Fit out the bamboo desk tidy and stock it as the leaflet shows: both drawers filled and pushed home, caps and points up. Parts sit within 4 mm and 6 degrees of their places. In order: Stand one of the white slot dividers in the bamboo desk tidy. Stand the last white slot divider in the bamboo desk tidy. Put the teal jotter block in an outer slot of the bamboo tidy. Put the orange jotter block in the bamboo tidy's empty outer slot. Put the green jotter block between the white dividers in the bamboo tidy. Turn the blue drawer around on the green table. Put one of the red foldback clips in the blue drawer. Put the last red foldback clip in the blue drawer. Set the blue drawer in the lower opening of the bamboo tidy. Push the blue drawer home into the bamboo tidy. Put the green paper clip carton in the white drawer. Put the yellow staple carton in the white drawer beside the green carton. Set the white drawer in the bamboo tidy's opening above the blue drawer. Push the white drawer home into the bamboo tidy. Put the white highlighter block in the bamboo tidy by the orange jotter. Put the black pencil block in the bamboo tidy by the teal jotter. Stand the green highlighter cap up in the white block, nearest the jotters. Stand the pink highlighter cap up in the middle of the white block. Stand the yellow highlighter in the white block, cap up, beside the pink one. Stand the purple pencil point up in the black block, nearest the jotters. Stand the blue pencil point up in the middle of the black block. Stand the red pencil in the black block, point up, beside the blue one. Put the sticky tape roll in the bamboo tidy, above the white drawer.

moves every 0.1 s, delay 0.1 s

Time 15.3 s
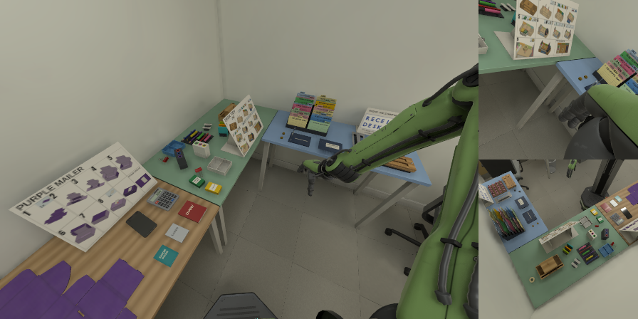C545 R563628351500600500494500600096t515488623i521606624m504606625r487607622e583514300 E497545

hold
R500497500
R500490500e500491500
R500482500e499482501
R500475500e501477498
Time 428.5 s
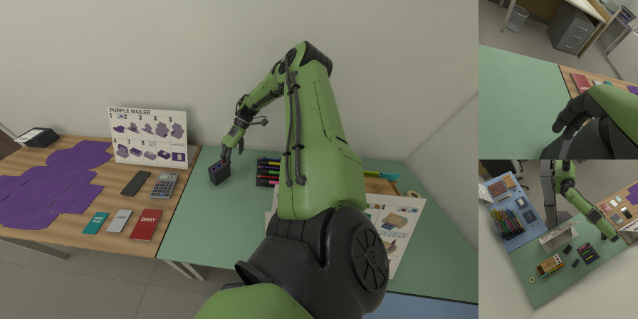C546 R490620375500600502429501429059t515510624i524584625m506584625r490540566e531527346 E451546

hold
hold
hold
R499499499
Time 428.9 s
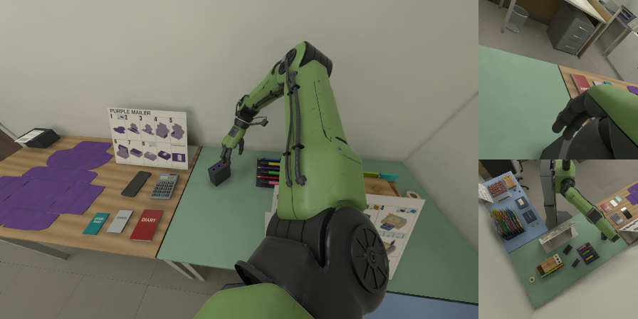C546 R490621375500600501429501429059t515510624i524584625m506584625r490540566e531526346 E451546

R497498501501503500500t500496500i500503500m500503500
R491496507503509498500
R485494512504517497500t500497500i500503500
R478491516506527498500
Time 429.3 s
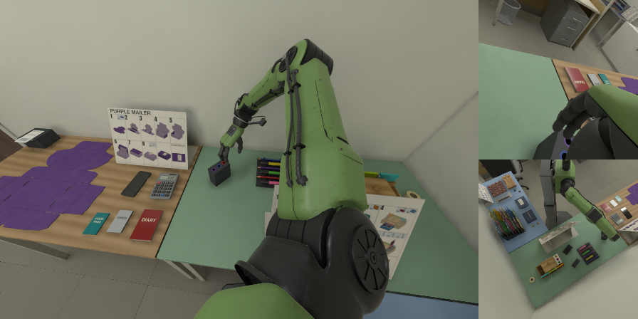C546 R487620377503600504423505436065t515507624i524586625m506587625r490540566e531525346 E451546

R475490517506533499500
R476493515503536500500
R480498511501537502500
R483503507499536504500
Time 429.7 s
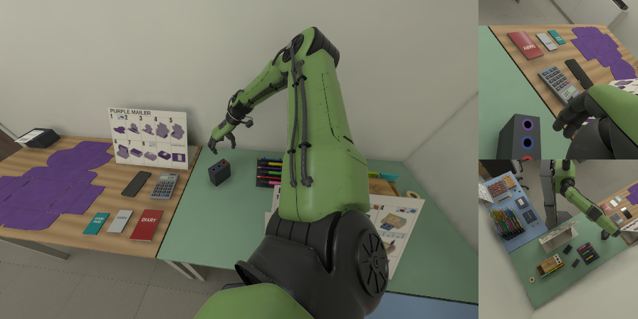C546 R479616383507599508404509475066t515507624i524587625m506587625r490540566e531521344 E451546

R487507503498536505500
R491512498496535506500
R495517493494535507500
R498521488493534507500
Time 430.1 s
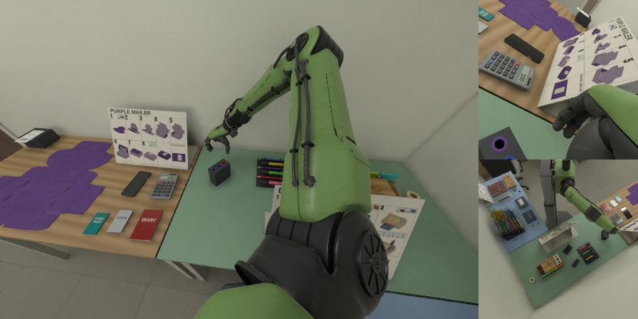C546 R472620384503600501404503529066t515507624i524587625m506587625r490540566e533520344 E451546

R501521486492530507500
R502517487494523505500
R502511490496514503500
R501504495498506502500
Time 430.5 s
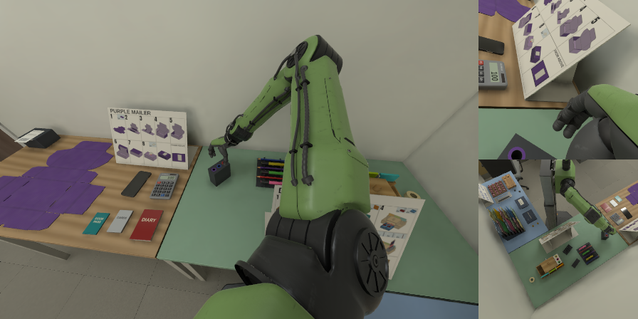C546 R472629378491599491428500569066t515507624i524587625m506587625r490540566e534524345 E451546

R500501499
hold
hold
R498500499500499499500
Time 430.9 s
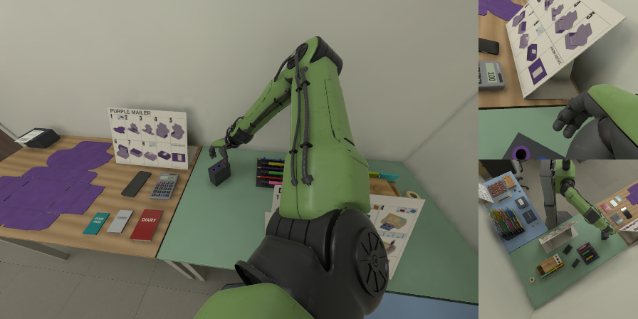C546 R472629378490599490430500571066t515507624i524587625m506587625r490540566e535524345 E451546

R497500499
R498500499501499499500
hold
hold
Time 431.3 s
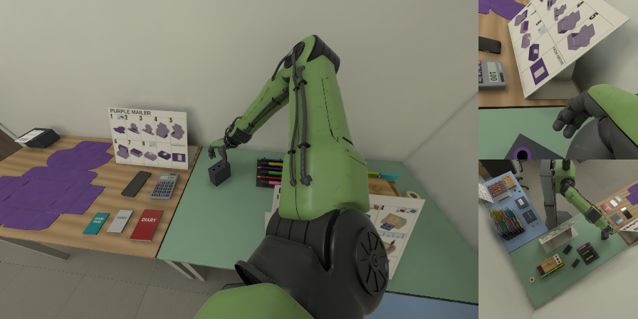C546 R472629377491599491429500571066t515507624i524587625m506587625r490540566e533524345 E451546

hold
R500502500
R500509500e501509500
R500517500e500517500
R499521500e499521500
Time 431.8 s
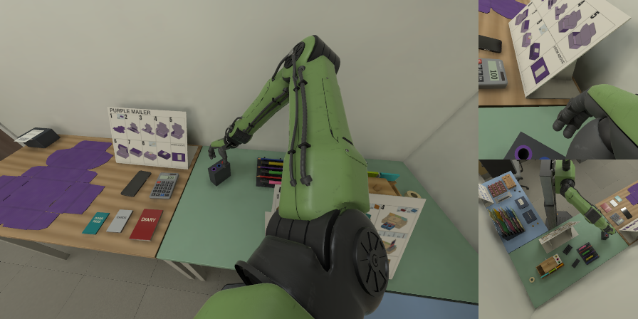C546 R472629377491599491429500570066t515507624i524587625m506587625r490540566e533524345 E451546

R499521500e500521500
R499516500e500517500
Re500508500
hold
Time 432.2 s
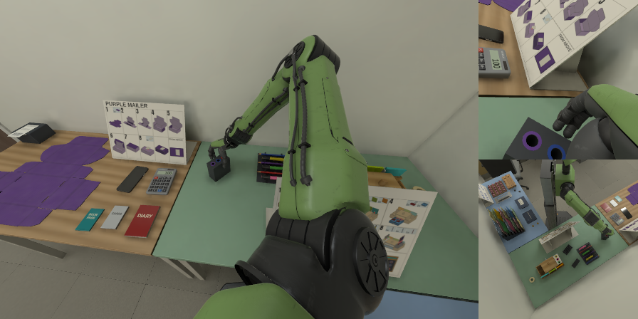C546 R472629377491599490429500570066t515507624i524587625m506587625r490540566e533524345 E451546

hold
hold
hold
Rt500505500i500495500m500495500
hold
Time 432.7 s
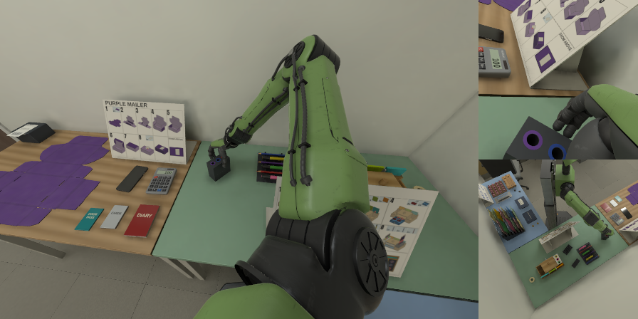C546 R471629377491599491429500570065t515507624i524587625m506587625r490540566e533524345 E451546

Rt500505500i500495500m500495500
Rt500505500i500495500m500495500
Rt500504500i500495500m500495500
R500500500t500504500i500495500m500495500
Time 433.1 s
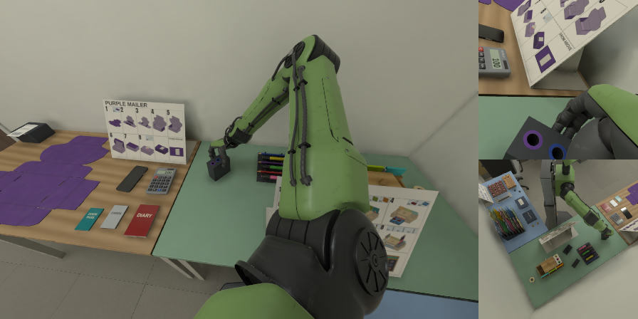C546 R472629377491599491429500570052t515513624i524580625m506580626r490540566e533524345 E451546

Rt500504500i500495500m500495500
Rt500499500i500495500m500495500
Rt500504500i500498500m500498500
Rt501516498i499494499m500494498r500500498
Rt502528494i499490498m500490496r500500497
Rt502530493i498487498m500487496
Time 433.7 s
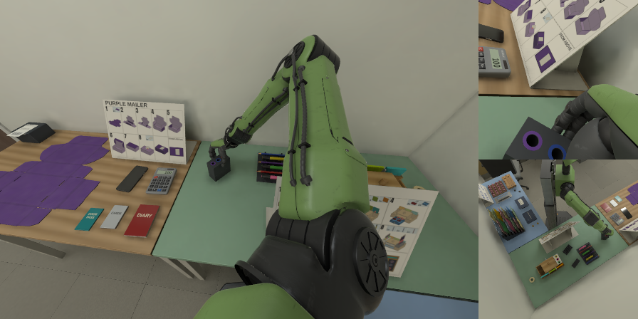C546 R472629377491599491429500570046t515515625i524576625m506576626r490540565e533524345 E451546

Rt502530493i498484497m499485496r500500497
Rr500500497
R500500500
Rr500500497
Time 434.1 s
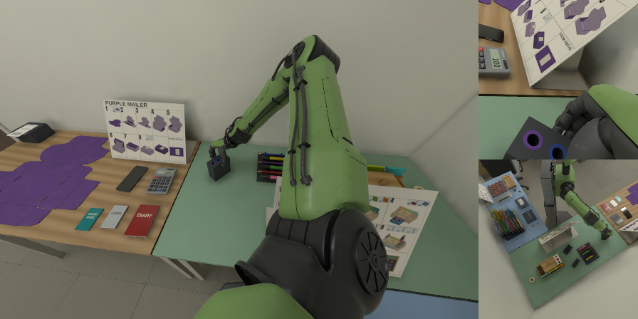C546 R472629377491599491429500570044t515516624i523576626m506575625r490540561e533524345 E451546

hold
R500499500i499485497r500501497
R500496500e500497500
R500492500e500492500
R500487499r500501499e500487500
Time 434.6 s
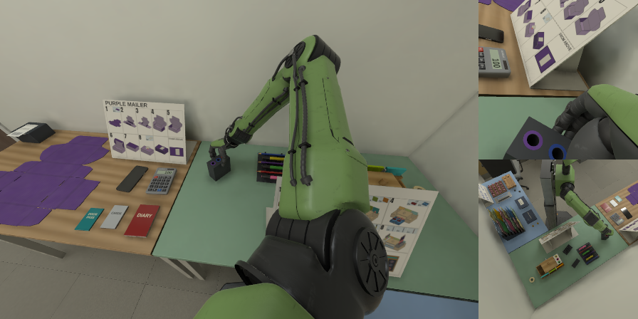C546 R472629377491599491429500570044t515516624i523575626m506575625r490541558e533524345 E451546

R500482499e500483500
R500478499e501479500
R500475500r500501499e502478500
R500472500e505478499
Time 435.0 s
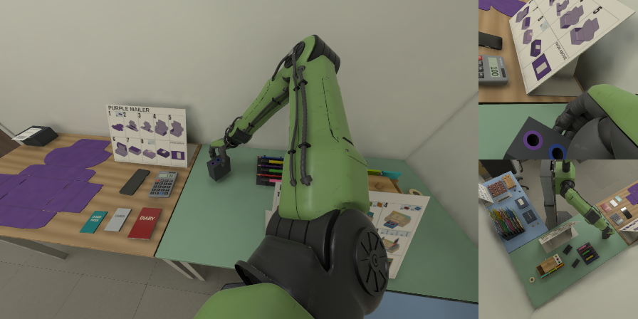C546 R472629377491599491429500570044t515516624i523575626m506575625r490542557e533523345 E451546

R500472500e505478499
R500473499e503478499
R501476499e501478500
R501477499e500479500
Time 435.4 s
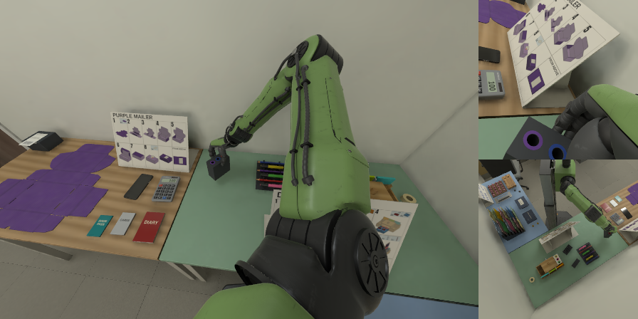C546 R471628377489599491429499570044t515516624i523575626m506575625r490543556e535524344 E451546

R501476499e501478500
R501475499e501478500
R501475499e501478500
R501476499e500478500
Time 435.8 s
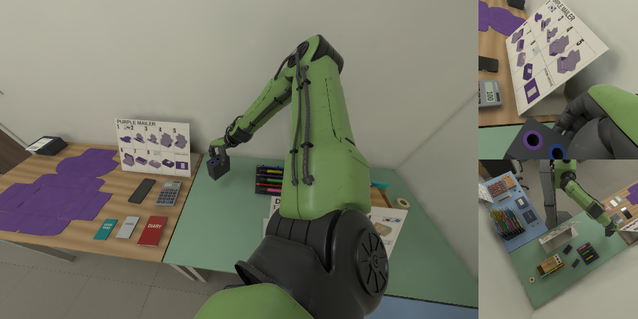C546 R471628377489599491429499570044t515516624i523575626m506575625r490543556e535524344 E451546

R501476499e500478500
R501476500e500478500
R501476500e500478500
R501475499e501478500
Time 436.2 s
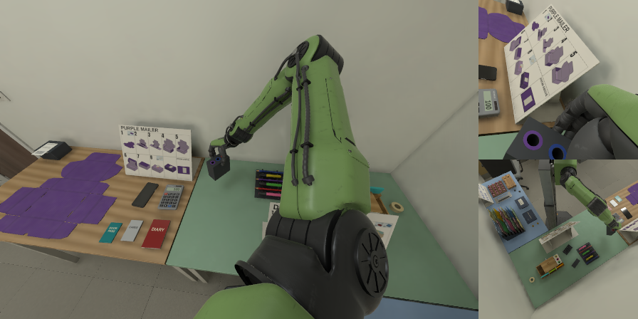C546 R471628377490599491429499570044t515516624i523575626m506575625r490543556e535524344 E451546

R501476499e500478500
R501476499e500478500
R501477499e500478500
R500476499e500478500
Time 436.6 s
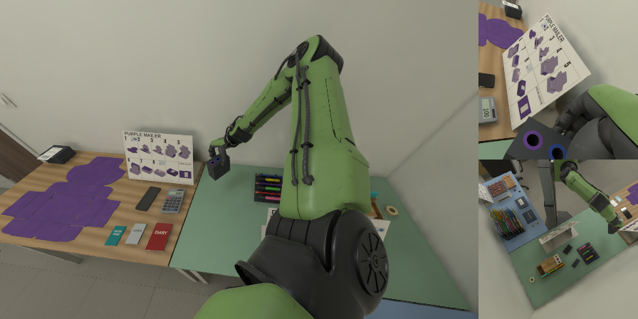C546 R471628377490599491429499570044t515516624i523575626m506575625r490543556e535523345 E451546

R500476499e500478500
R501476499e500478500
R501477499e500478500
R501480499e497479501
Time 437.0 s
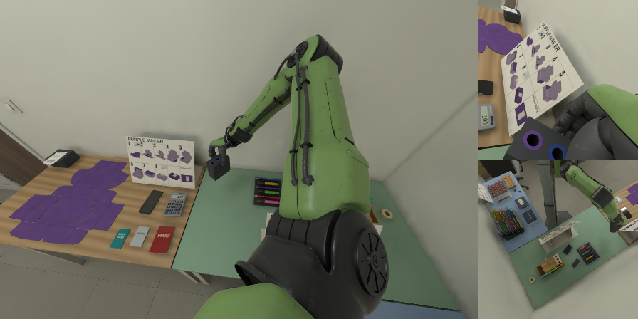C546 R471628377490599491429499570044t515516624i523575626m506575625r490543556e535524345 E451546

R500485500e496482501
R500490500e497488500
R499495500
hold
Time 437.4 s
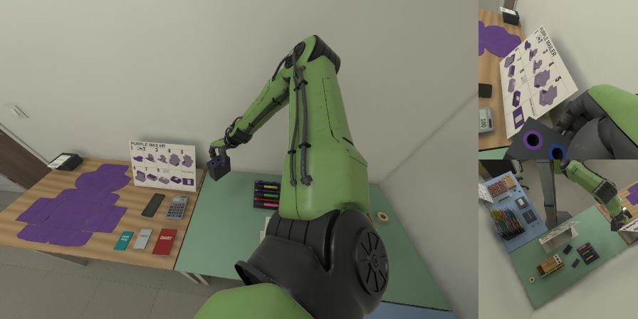C546 R472629377491599491429500570044t515516624i523575626m506575625r490543556e533523345 E451546

hold
hold
hold
R503503489500500501500
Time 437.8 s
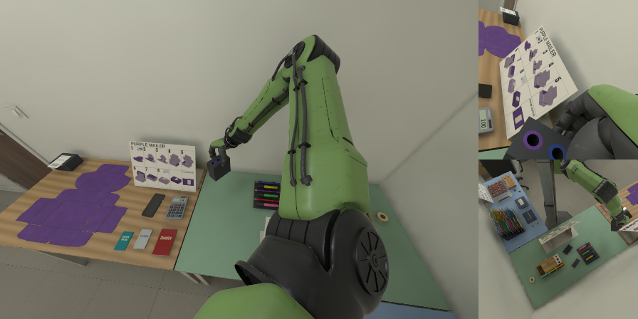C546 R472629377491599491429500570044t515516624i523575626m506575625r490543556e533524345 E451546

R507508476501499502500
R511512462501499503500
R514514452501500503500
R517514448502503503500
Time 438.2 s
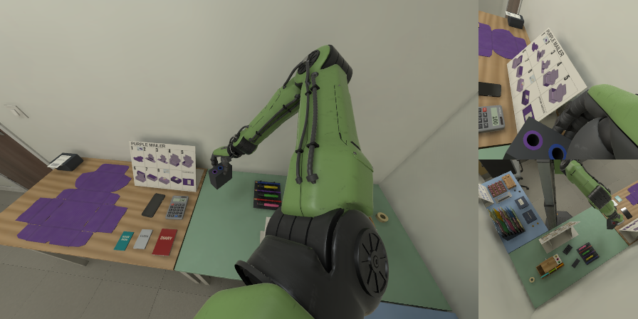C546 R475633365488599492429497570044t515516624i523575626m506575625r490543556e541528344 E451546

R520512450502506504500
R523510460502512504500t501530493
R525509472502518503500
R525508486502522502500
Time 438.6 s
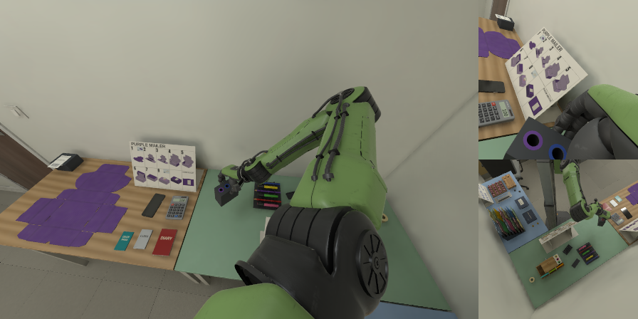C546 R484639346482598498440491579044t514516624i523575626m506575625r490543556e563546338 E451546

R524508499503524502500
R522508510503525501500
R521508515503525501500
R520508520502525500500
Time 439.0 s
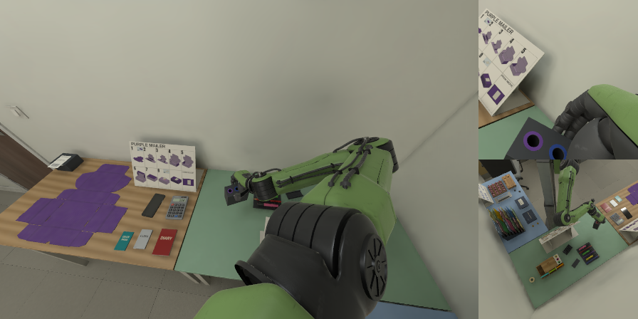C546 R495642348480598509472486595044t514516624i523575626m506576625r490543556e580569322 E451546

R518509522502524500500
R516509526501524500500
R515509528501525500500
R514509530500525500500
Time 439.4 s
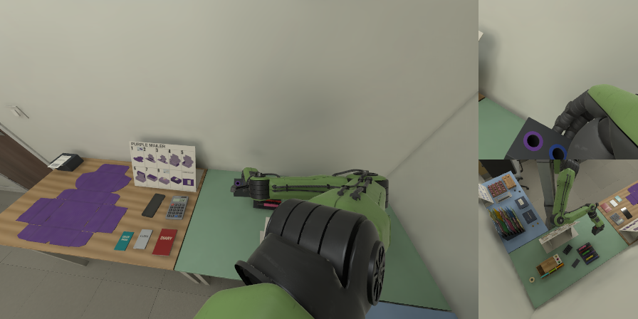C546 R502646356484597517504484599044t514516624i523575626m506576625r490543556e581589310 E451546

R512509532500525501500t503530493
R510508533499525501500
R508507533498525501500
R507506533498524501500
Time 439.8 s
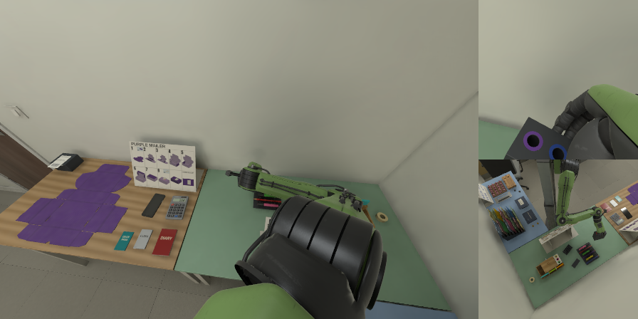C546 R508651372491598520545486588044t514516624i523575626m506576625r490543556e570605307 E451546

R508505533497524502500
R508505533497525502500
R508504531496524502500
R507502528496524502500
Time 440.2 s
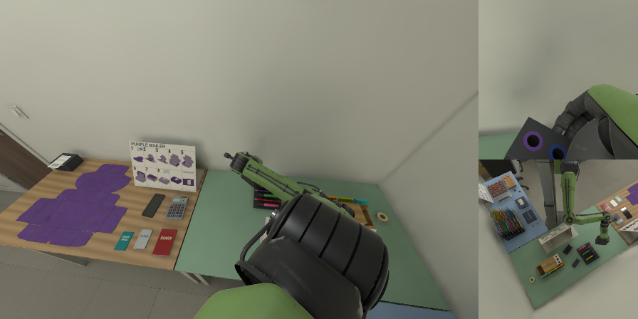C546 R511655386495598517575492566044t514516624i523575626m506576625r490543556e554613312 E451546

R506501524496523503500t504530493
R504501516497518502500
R503500509498511501500
R502499504499505500500
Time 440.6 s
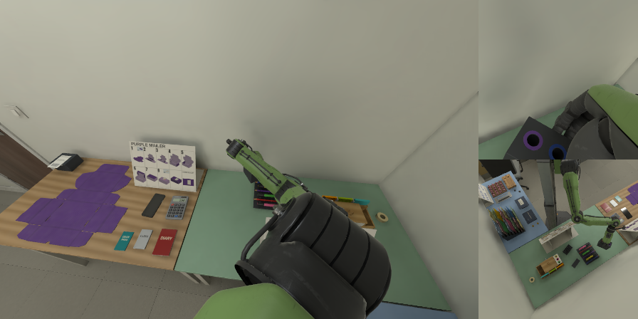C546 R513656394496599512591499541044t515516624i523575626m506575625r490543556e540612319 E451546

R502498501500502500500
hold
hold
hold
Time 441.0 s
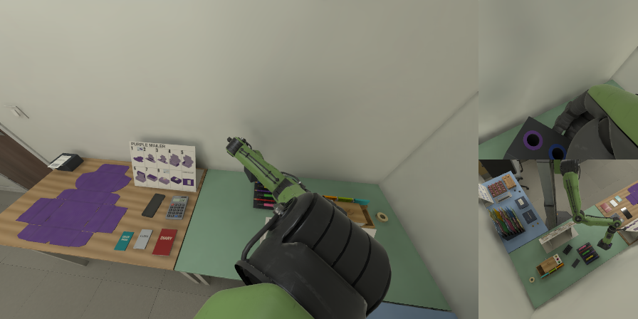C546 R513656395496599512593499538044t515516625i523575626m506575625r490543556e537612321 E451546

B501500494
B503500483
B505500470
R501500500 B506500458
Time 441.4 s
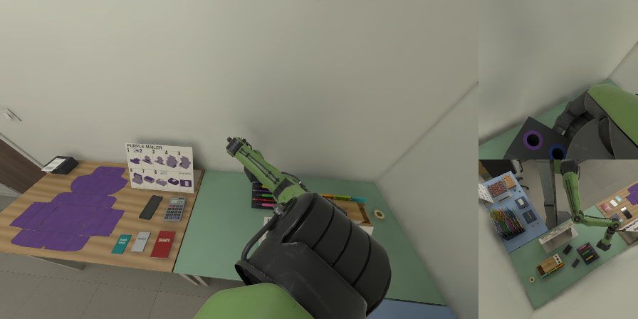C546 R513656395496599512592499538044t515516625i523575626m506575625r490543556e537612321 E451546

B507500447
R501500500 B509499438
B511499432
B511499429
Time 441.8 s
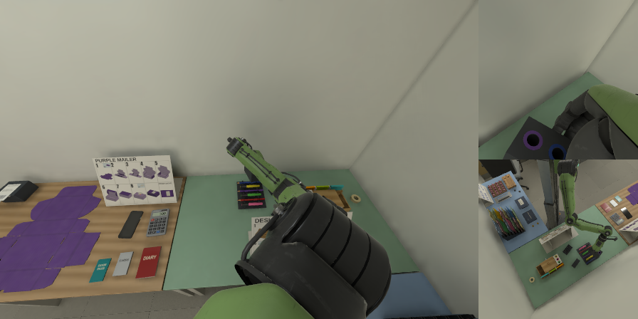C546 R514656395496599512592499538044t515516625i523575626m506575625r490543556e536612321 E451546

R500500500 B511499426
B511499425
R501499499 B511499426
B511499430
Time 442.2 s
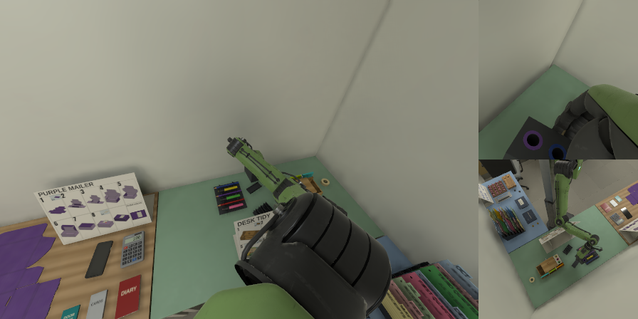C546 R514656395496599512592499538044t515516625i523575626m506575625r490543556e536612321 E451546

B510499435
B508499444
B507500453
R500499499 B506500464
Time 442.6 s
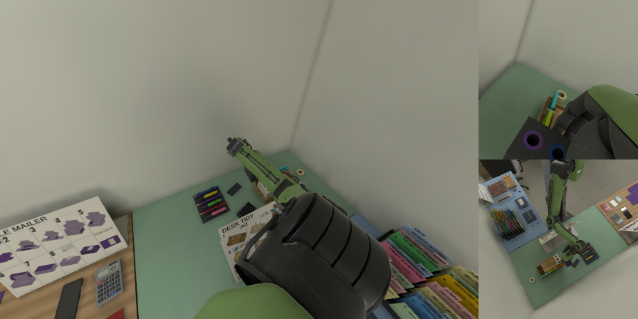C546 R514656395496599512592499538044t515516625i523575626m506575625r490543556e536612321 E451546

R499499499 B504500475
B502500487
R499499499 B500500491
B500500480
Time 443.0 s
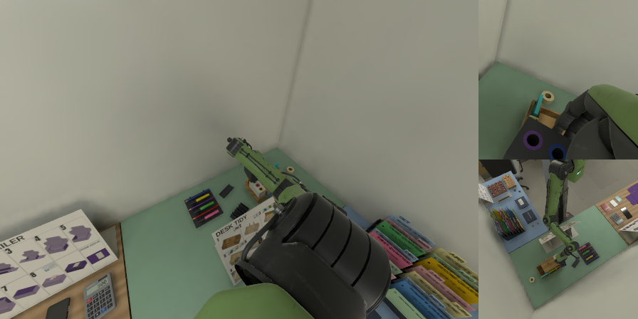C546 R513656395496599512592499538044t515516625i523575626m506575625r490543556e538612321 E451546

B500500462
R502499500 B500500448
B500500441
R501500500 B500500442
